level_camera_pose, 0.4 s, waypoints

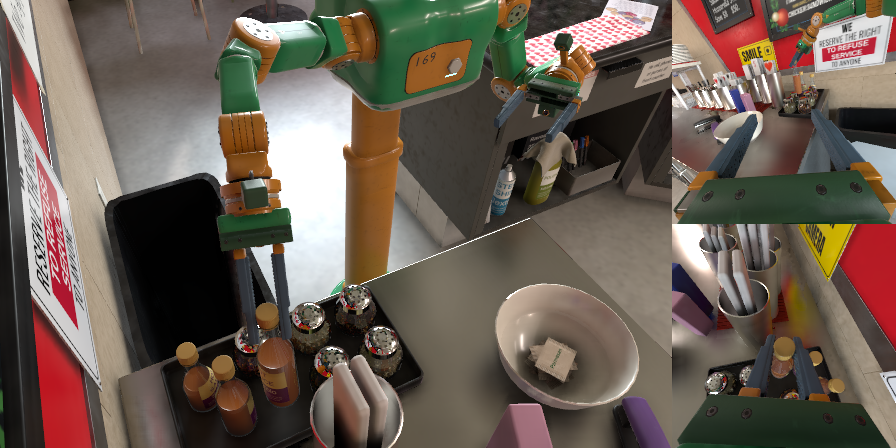R -79 528 325, 13 67 -73, -99 2 -16, 25. L 320 547 735, -61 7 -79, -78 12 61, 80. Camera 760, 0 73 68, 100 1 0
R480632331513567427401502484025 L580637434439507421422512561080

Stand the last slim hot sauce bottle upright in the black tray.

R480642332513567427401502484000
